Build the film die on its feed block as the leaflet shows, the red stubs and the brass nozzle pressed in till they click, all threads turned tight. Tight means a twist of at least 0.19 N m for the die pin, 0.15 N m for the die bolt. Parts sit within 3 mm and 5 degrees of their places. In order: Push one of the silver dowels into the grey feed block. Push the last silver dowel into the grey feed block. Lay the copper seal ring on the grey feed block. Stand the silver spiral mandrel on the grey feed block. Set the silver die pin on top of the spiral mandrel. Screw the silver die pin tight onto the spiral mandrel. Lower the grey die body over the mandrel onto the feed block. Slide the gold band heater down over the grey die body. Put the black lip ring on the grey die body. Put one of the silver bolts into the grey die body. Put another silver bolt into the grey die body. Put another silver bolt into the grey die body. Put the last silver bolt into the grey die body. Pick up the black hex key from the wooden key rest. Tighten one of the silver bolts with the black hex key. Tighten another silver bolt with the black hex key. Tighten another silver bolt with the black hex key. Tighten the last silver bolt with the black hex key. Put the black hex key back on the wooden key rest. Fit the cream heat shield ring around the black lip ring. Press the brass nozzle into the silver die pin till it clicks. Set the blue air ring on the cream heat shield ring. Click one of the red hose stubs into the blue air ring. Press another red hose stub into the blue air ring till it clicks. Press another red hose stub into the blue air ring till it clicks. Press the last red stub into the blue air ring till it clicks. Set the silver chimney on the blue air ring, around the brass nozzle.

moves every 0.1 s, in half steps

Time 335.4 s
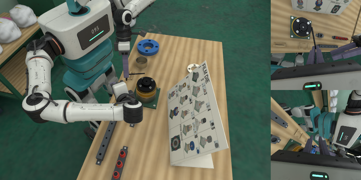C553 R470650369465550579479413546026e419615322 L483653387501592462506462408005e529582471

R534486522 L465494488488466500500
R553480534 L468494489487466498500
R562474542 L468492489487468498500e453458468
R555482549 L472492491489470497500
R538494552 L477494493492474498500
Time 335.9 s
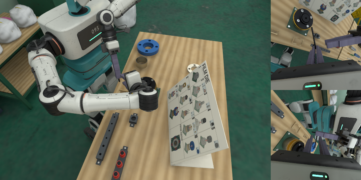C553 R483645378464550579479413546026e432613328 L474651384516588454532452418005e517571463

R514508547 L485496495495484499500
R495516538
R492514521 L500500500
hold
hold
